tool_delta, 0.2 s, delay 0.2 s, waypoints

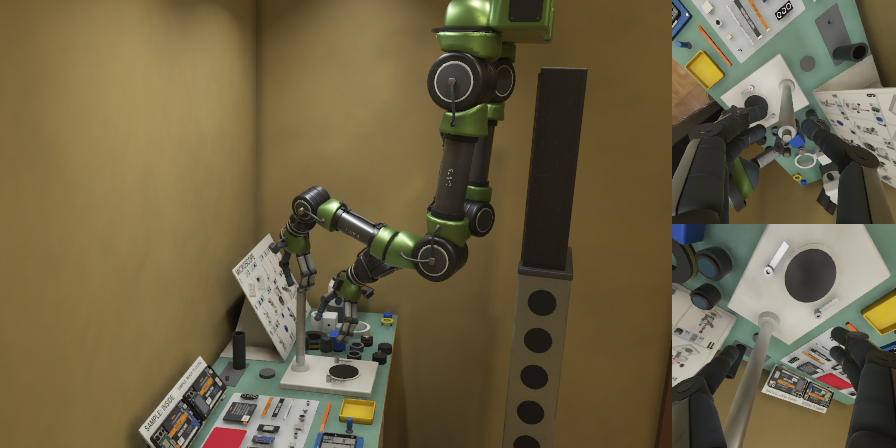R 3 662 1583, -37 92 -10, 55 14 -82, 102, tips 0 -60 145, 12 59 147, -12 59 147. L -88 544 1577, 5 100 2, -67 2 75, 38, tips 0 28 146, 12 -27 147, -12 -27 146. Base. Camera 1591, 1 23 97, 100 -3 0

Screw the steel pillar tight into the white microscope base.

R540523542477524436501t500499500i500500500m500500500 L481507532502506506501t500500500i500500500m500500500 B501500500
